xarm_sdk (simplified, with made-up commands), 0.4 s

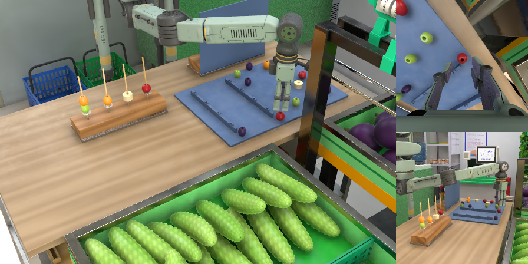R 780 340 81, 0 -1 -100, 92 -39 0, 42. Base. Camera 1928 -241 934, -76 21 -61, 27 96 -1
arm.set_servo_cartesian([780.1, 340.1, 81.4, 179.9, 0.6, 66.7])
arm.set_gripper_position(297)
base.move(0.0, 0.0, 0.0)

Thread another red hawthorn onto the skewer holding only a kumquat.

arm.set_servo_cartesian([782.1, 342.1, 80.7, 179.7, 0.1, 66.5])
base.move(-0.1, 0.0, 0.0)
